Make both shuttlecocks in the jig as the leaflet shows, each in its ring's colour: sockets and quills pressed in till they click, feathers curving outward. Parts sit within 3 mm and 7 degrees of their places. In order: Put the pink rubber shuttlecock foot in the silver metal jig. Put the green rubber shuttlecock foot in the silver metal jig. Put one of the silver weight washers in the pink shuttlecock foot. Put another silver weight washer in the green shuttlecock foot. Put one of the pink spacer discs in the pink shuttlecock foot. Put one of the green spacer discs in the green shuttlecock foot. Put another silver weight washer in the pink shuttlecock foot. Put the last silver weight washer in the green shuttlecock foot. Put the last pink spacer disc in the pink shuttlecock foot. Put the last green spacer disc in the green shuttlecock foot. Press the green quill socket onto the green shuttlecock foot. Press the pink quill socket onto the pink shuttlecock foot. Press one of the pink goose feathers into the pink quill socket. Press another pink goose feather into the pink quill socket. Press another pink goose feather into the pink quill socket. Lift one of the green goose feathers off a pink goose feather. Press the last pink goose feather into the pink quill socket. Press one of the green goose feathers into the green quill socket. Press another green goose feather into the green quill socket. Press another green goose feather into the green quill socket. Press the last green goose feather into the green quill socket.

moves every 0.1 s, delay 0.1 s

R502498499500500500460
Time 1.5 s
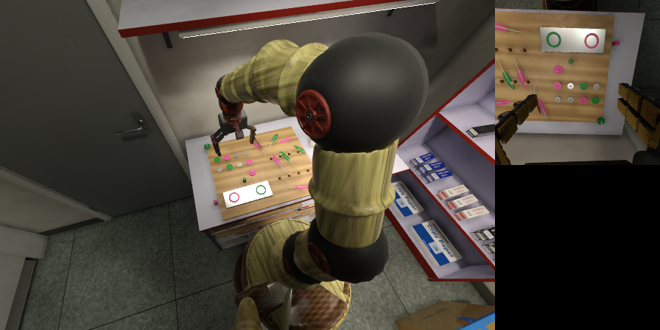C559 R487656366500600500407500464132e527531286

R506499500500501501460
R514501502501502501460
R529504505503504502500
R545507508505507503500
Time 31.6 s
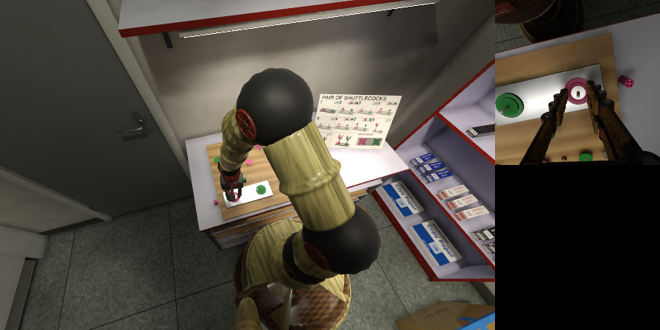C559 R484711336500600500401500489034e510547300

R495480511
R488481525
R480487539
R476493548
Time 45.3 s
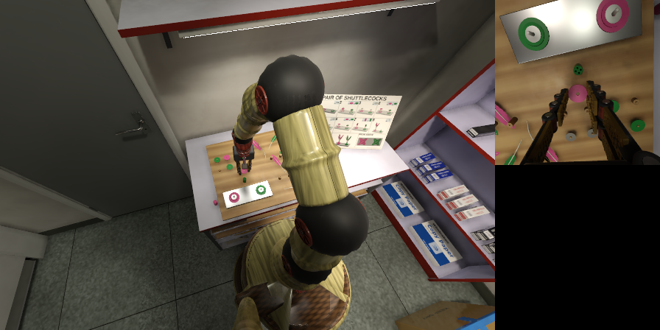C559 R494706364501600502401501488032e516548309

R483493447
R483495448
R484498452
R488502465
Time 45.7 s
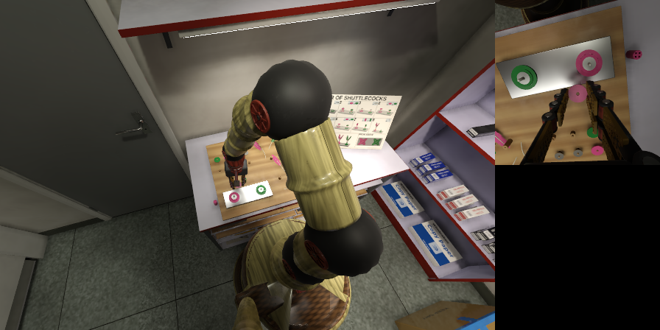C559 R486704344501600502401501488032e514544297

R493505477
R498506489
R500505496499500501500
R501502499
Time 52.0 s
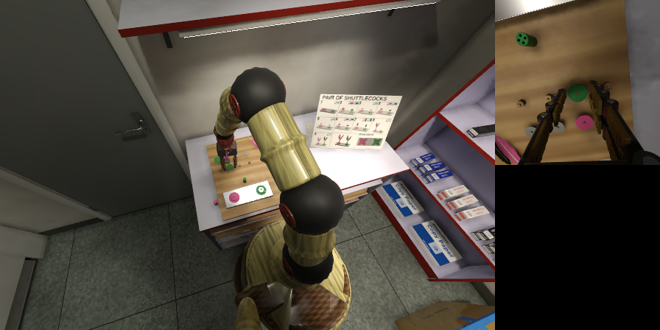C559 R476715380500600500401500488042e505562324

hold
hold
hold
hold
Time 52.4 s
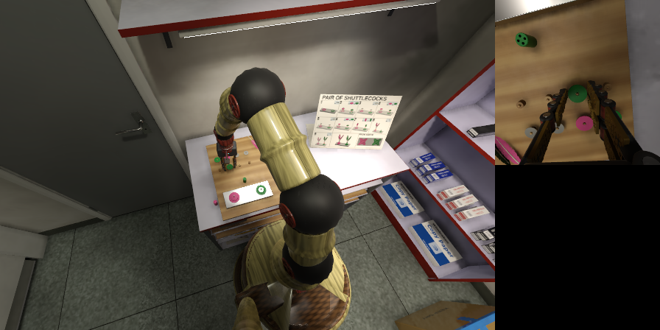C559 R476716380500600500401500488033e505562324

hold
hold
R501498500500500501492
R501497500
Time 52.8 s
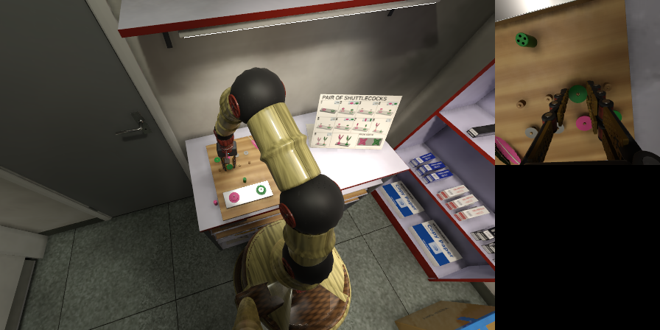C559 R476716380500600500401500488032e505562324

R501494500
R501491500
R502489499
R504489496
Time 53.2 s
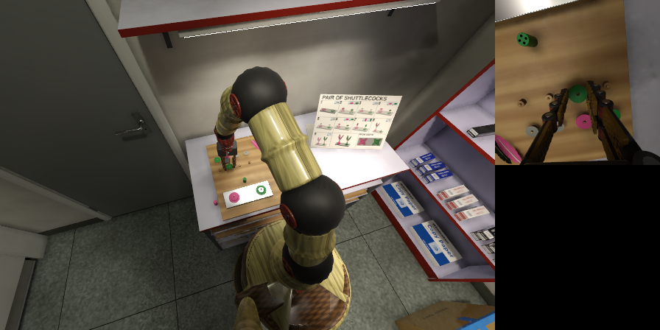C559 R476713380499600500401499488032e506560323

R512487490
R522485482
R535487471
R543489464
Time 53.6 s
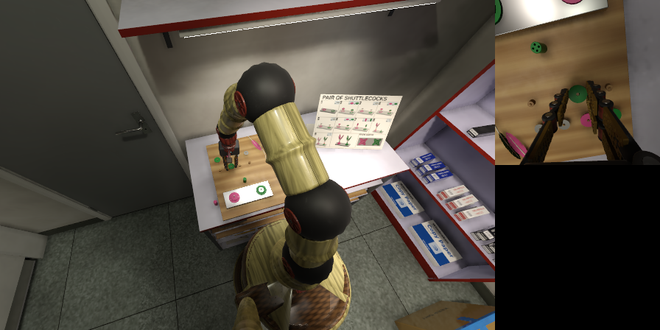C559 R482709375499600500401499488032e512554317

R544491463500500499500
R540492466
R539492466
R541493465
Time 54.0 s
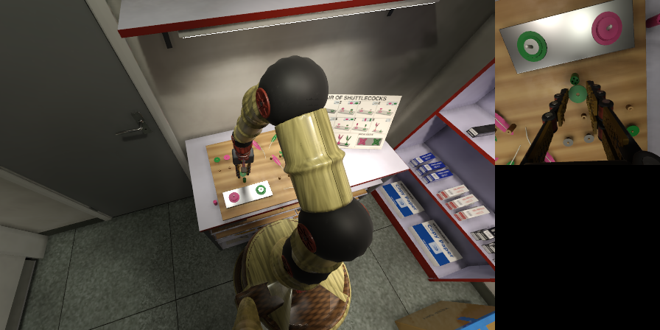C559 R498706361499600501401499488032e520547307

R541495465
R538498468
R529502476
R518505485
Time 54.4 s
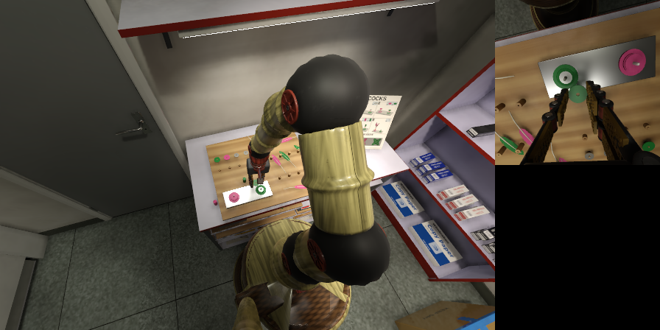C559 R513704348499600501401499488032e528543300

R509506493
R503505498
R501502499
hold
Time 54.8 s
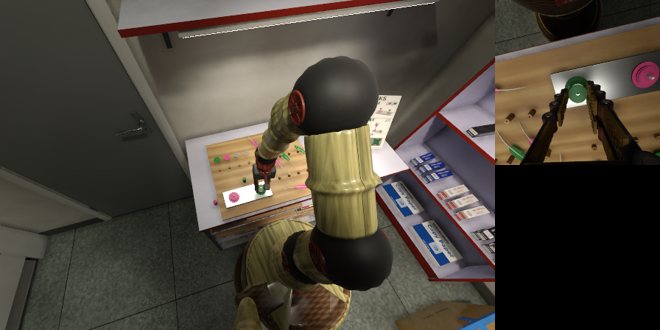C559 R516707345500600500401500488032e528544301

hold
hold
hold
R501500500
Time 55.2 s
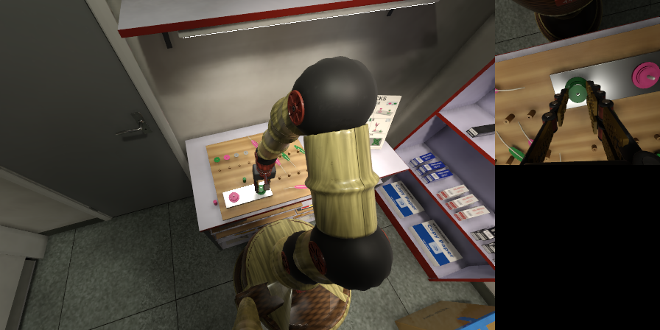C559 R516707345500600500401500488032e528544301

R502501500
R502501500
R501501500
R500501500
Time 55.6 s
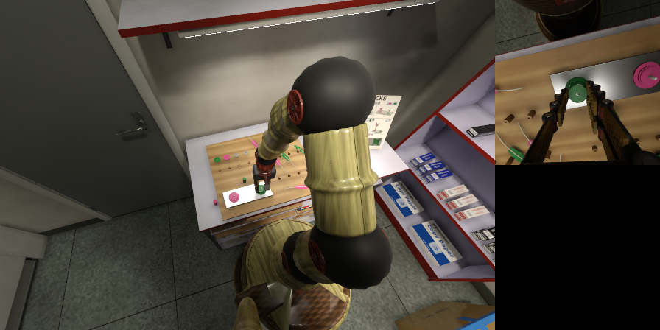C559 R517708345500600500401500488032e528544302

R500501500
R501501500
R501502500
R501503500
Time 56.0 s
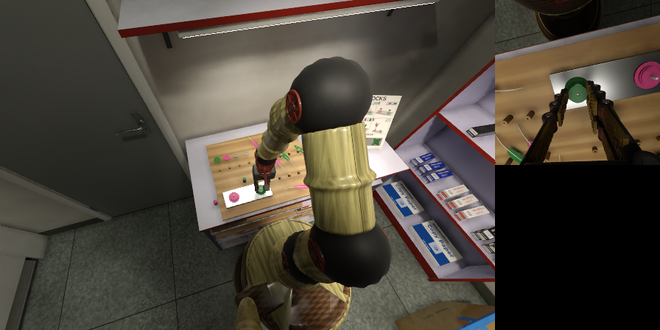C559 R517709345500600500401500488032e528545303

R501503500
R501503500
R501503499
R501503499
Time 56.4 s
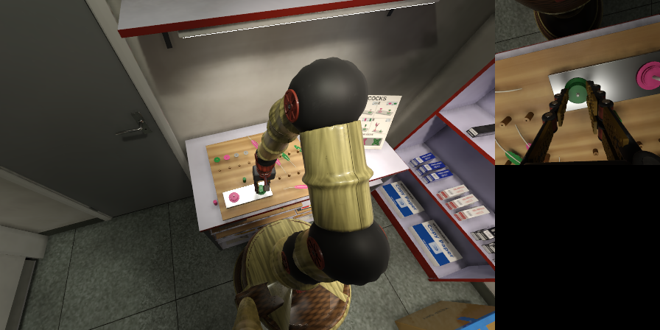C559 R517711346500600500401500488032e527546304

R501503499
R501502499
hold
R501499499
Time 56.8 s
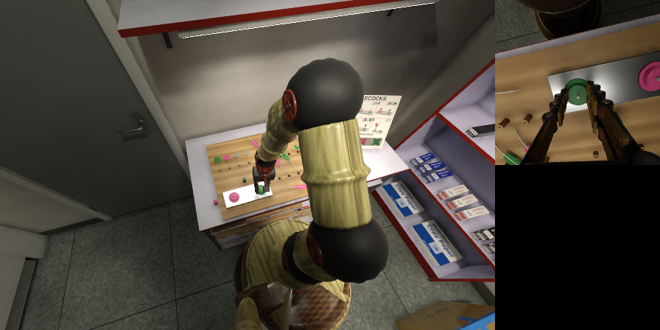C559 R517712345500600500401500488032e527547305

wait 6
R501499499500500500510
hold
hold
hold
hold
hold
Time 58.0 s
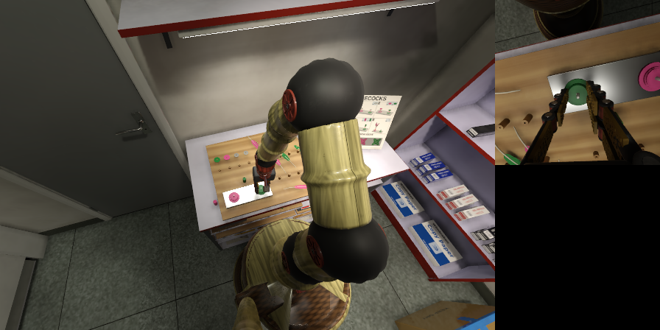C559 R517712345500600500401500488037e527547305

hold
hold
R501496500
R501491500
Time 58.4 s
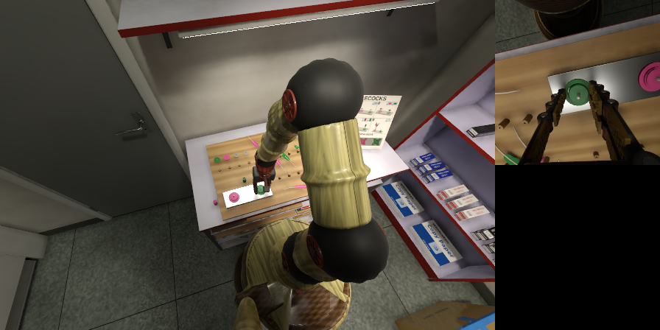C559 R517712345500600500401500488042e527547305

R499486503500500500493
R494481510
R487481522
R478486537
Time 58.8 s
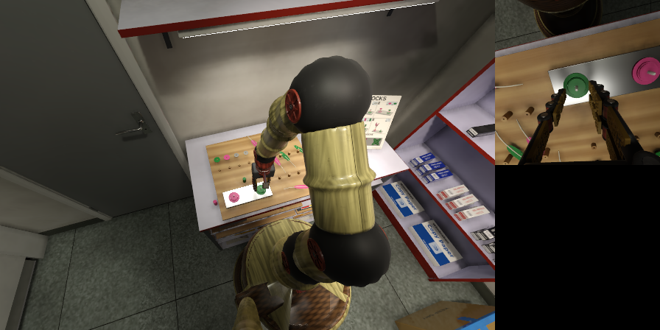C559 R514705350500600500401500488037e527544303

R472493547
R470496551
R471497550
R472497547
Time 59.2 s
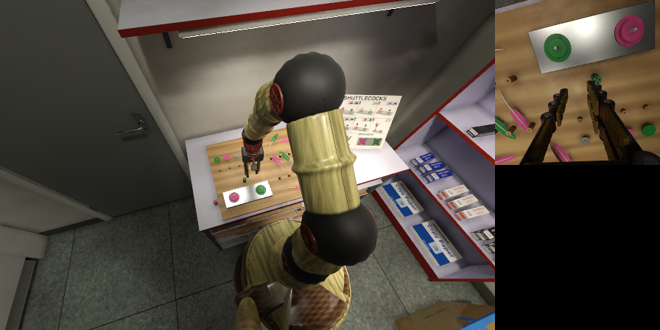C559 R502704369501600499401501488035e521549312

R472496547
R471497549
R471499549
R475504543
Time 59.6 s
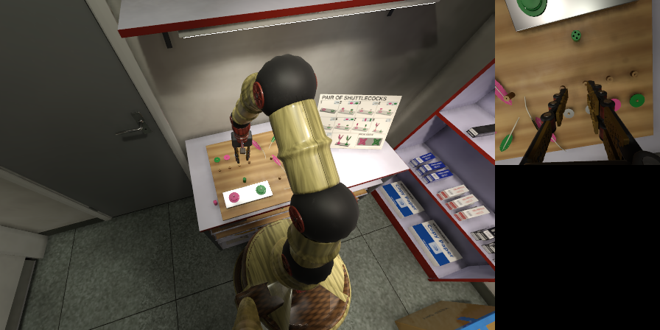C559 R490703390501600499401501488035e515556324

R481508532
R489512519
R495512509
R500510502
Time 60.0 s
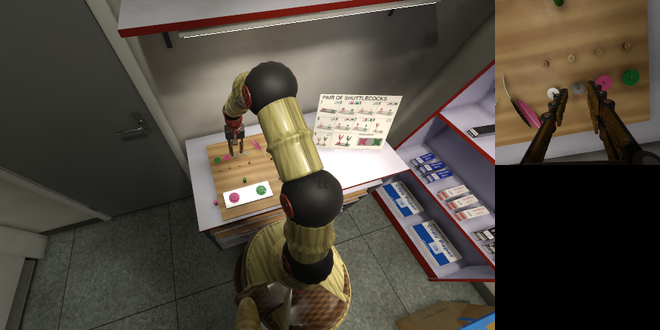C559 R485708399501600499401501488035e511563330

R501506500501500501500
hold
hold
hold
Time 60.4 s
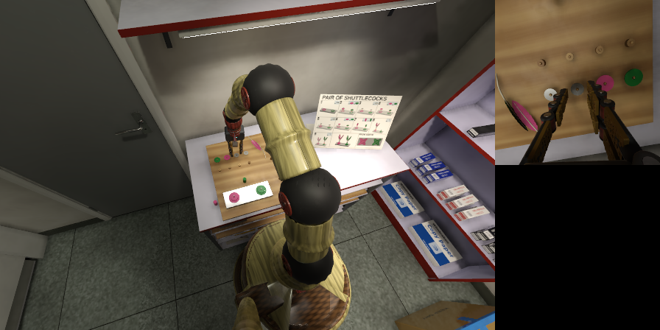C559 R484710399500600500401500488035e511564332

R502502499
R502506499
R501510499
R501510500
R501508500
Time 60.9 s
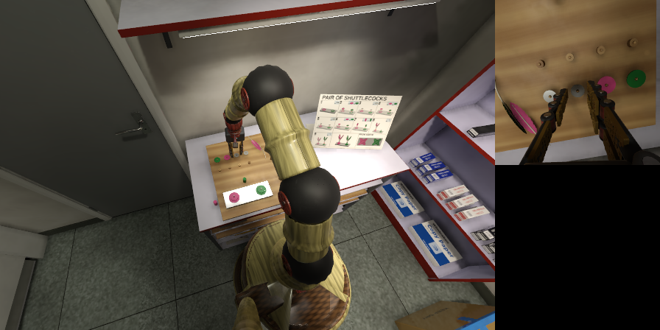C559 R484713399500600500401500488035e510567333

R501504500500500500483
R501500499
hold
hold
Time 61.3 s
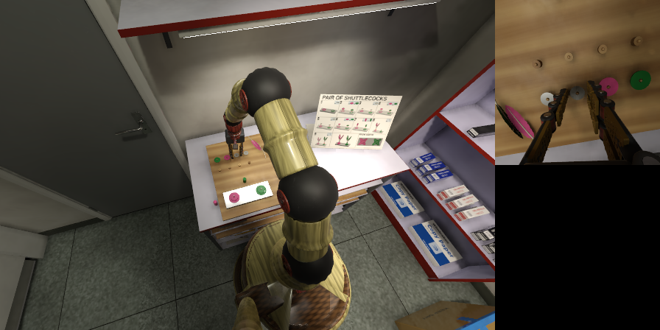C559 R484715399500600500401500488035e510568334

hold
hold
hold
hold
